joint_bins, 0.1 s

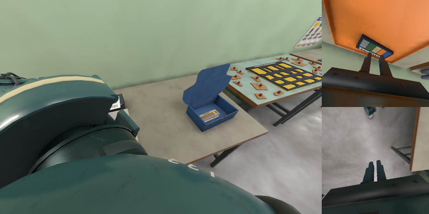R joints 95 59 -84 109 -84 99 -109, 427 -267 262, 0 0 -100, 35 94 0, 9. L joints 101 116 -129 56 86 -35 31, 59 865 58, 8 50 -86, -99 16 0, 23. Torso joints 429. Base. Head 48 46. Camera 83 60 558, 47 52 -72, 74 -67 0

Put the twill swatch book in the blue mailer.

128 128 128 128 128 128 128 22 135 126 121 122 131 130 124 53 128 128 128 128 128 128
